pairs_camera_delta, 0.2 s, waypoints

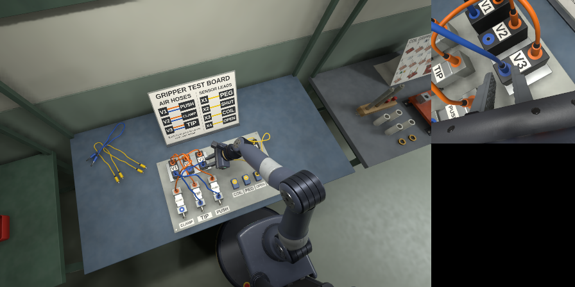R -37 90 1027, -68 33 66, -8 -92 38, 25. Base. Camera 1086, 3 -39 -92

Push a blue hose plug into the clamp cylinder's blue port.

position x=+30 y=-16 z=-31 | base forward=+0 left=+0 turn_left=+0.0
